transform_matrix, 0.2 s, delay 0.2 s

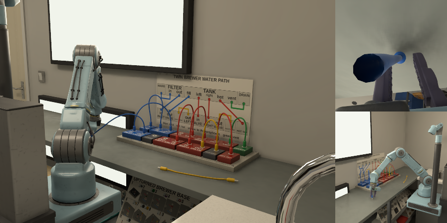R 469 405 34, 1 34 -94, -61 -74 -27, 27. Base. Camera -575 -856 474, 79 58 -19, 59 -81 2
matrix: 0.790 -0.613 0.010 0.469 -0.580 -0.742 0.336 0.405 -0.198 -0.271 -0.942 0.034; gripper: 0.027
base: 0.000 0.000 0.000

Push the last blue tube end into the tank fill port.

matrix: 0.789 -0.614 0.009 0.473 -0.581 -0.742 0.335 0.404 -0.199 -0.270 -0.942 0.030; gripper: 0.002
